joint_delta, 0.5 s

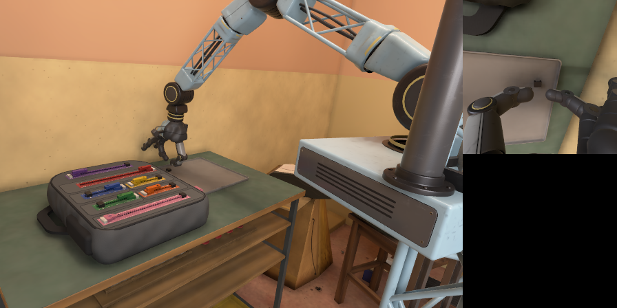R joints -17 60 10 81 -15 33 8, 816 322 763, 13 6 -99, 90 42 15, 20, tips 0 -23 158, 30 124 157, 0 20 160, -30 125 157. Torso joints 501. Base. Camera -306 629 1184, 85 -44 -30, -43 -90 9

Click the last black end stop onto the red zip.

R497518497493499488501500t500500500i500500500m500500500r500500500 B500500500
